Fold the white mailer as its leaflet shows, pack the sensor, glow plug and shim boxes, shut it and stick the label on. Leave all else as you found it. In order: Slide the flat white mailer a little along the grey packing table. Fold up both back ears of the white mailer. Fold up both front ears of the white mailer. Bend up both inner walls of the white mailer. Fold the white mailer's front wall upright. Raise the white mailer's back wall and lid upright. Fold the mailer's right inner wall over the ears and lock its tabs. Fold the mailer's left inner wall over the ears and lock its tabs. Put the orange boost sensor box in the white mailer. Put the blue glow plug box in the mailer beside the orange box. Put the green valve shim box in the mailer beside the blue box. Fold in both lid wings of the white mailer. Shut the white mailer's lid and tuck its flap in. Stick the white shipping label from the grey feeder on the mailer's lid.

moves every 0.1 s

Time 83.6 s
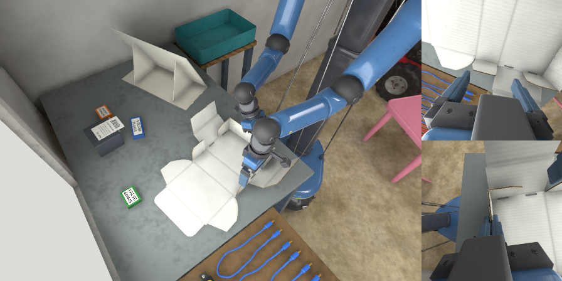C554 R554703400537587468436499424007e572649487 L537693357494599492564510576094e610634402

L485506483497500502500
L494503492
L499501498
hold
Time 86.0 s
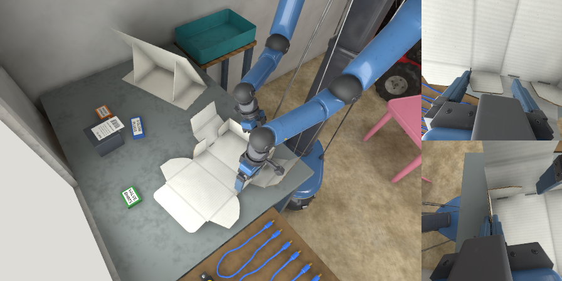C554 R554703400537587468436500423007e572649487 L536705358492599491568512572094e609633402

L511487512505500496494
L513488513505500495500
L513489514505500495488
L514492515504500495500
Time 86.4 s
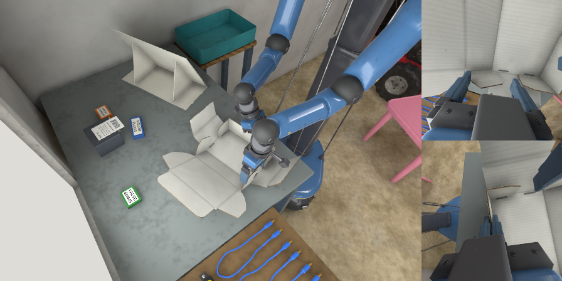C554 R554703400537587468436500423007e572649487 L540697364497600497569505573084e611636404

L515496517504500496500
L517501518
L517505518503500497500
L517508518
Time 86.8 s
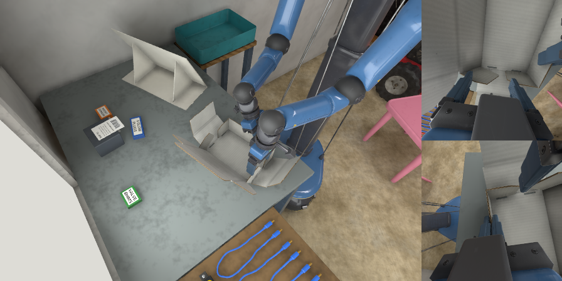C554 R554703400537587468436499423007e572649487 L546695371498600497569504573083e617640408

L516511516503500497492
L512514512
L509516508503500497484
L506518504
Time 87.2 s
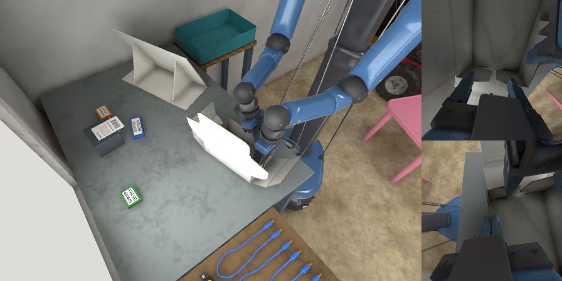C554 R554703400537587468436499423007e572649487 L551697376498600497569503573068e622644412

R499506498501501500510 L502518501
R500502499501502499504
R500496499500504499517
R499483500500504499500
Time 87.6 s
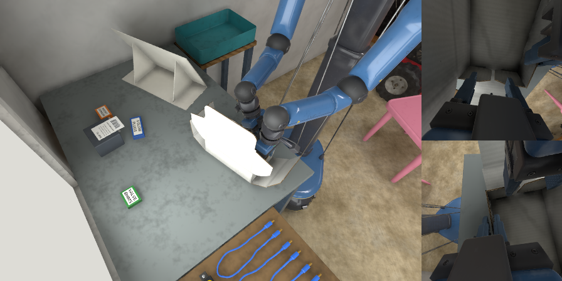C554 R554701401536587467433500426017e573649488 L551697376499600498569502573064e622644412

R494471502500503500514
R484466506501506500500
R473466510501511499521
R461475513501520498500
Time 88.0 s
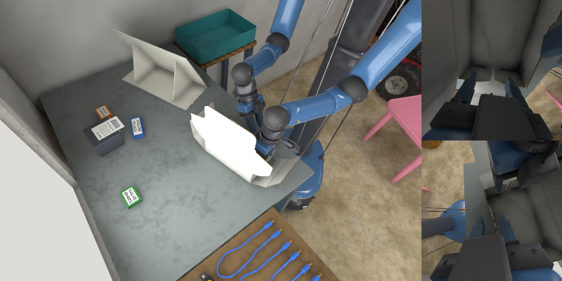C554 R546686405531587462423500436035e572650490 L551697376499600498569502573064e622644412

R451484516502527497508
R447488518502530497500
R446489518502531497507
R446491518502531497500
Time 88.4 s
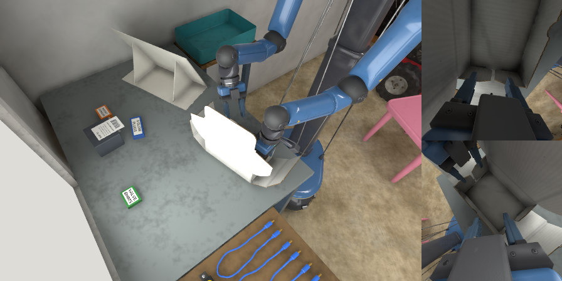C554 R524679414515587453403505478050e570650494 L551697376499600498569502573064e622644412

R446492518502531498507
R446495518503531498500
R446499518502531497506
R445501519502531498500
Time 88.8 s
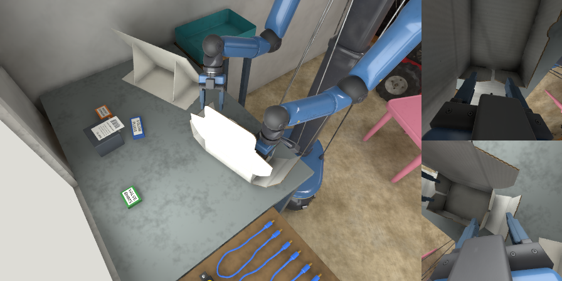C554 R504677423499588452402509520063e565649495 L551697376499600498569502573064e622644412

R446502520502530498506
R448503520502530498500
R452505518502528498500
R466509512502519499500
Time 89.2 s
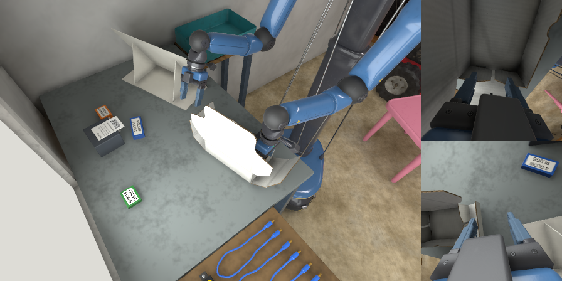C554 R480678433480590460423511563069e558647494 L551697376499600498569502573065e622644412

R481512505502510499500
R491509500501504500500
R496504497
hold
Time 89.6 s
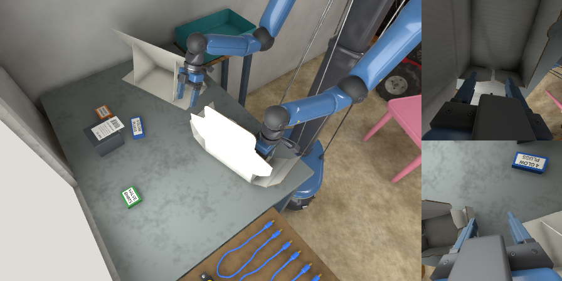C554 R477680435478590462427511568069e557647494 L551697376499600497569502573064e622644412

hold
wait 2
R497503496
R496504495
R496504494
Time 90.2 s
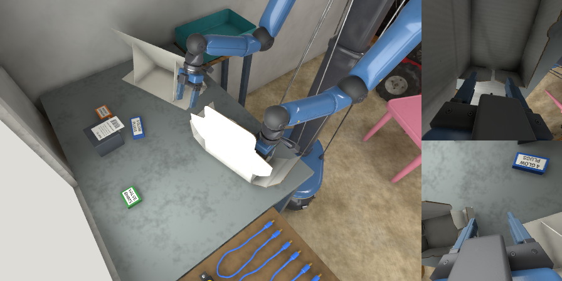C554 R476681434478590462427511568069e557647494 L551697376499600498569502573064e622644412

hold
hold
R497502497
R495503494500498499500
R492505492500497499500
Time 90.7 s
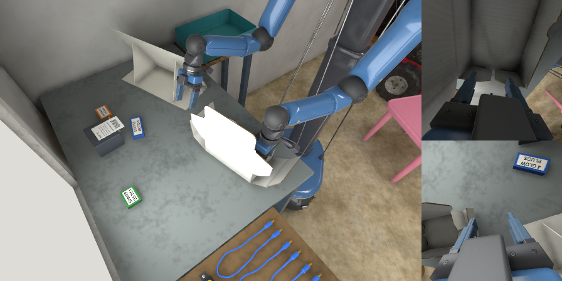C554 R476681433479590462426511567069e555646493 L551697376499600498569502573065e622644412

R493514493501498500500
R496523496
R499526497
R500522496
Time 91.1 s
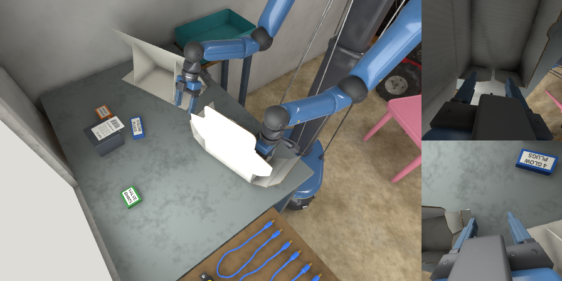C554 R475688432479590462425510565069e555646493 L551697376499600498569502573064e622644412

R507512490
R515504484499500499500
R523499484497500496500
R526496486494500493500
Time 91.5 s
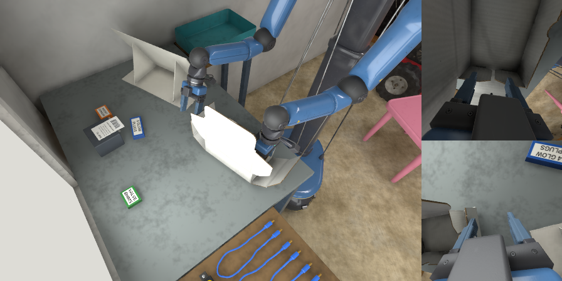C554 R482690427481589460426514565069e559647493 L551697376499600498569502573064e622644412

R527500484492499490500
R524504479490499488500
R522509476489500486500
R521513477489500486500
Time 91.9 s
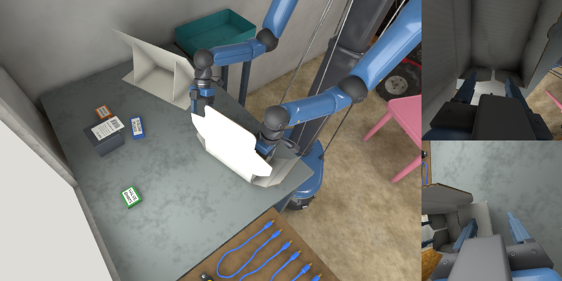C554 R492690421494585448429532562069e561648494 L551697376499600498569502573064e622644412

R519515479491500489500
R517514481494499492491
R519508480500499500500
R521502478507500507488
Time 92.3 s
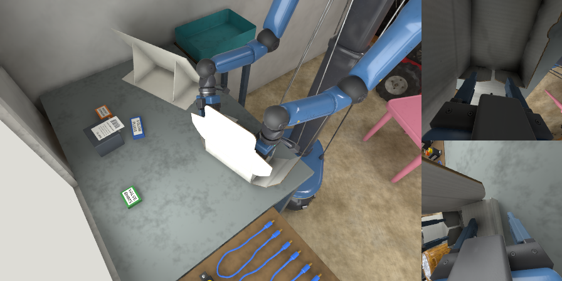C554 R503695412504579439433548558069e564649494 L551697376499600498569502573064e622644412

R518500480509500509500
R512503485507500508500 L501515498
R504510491505500506500
R498516496505500505492
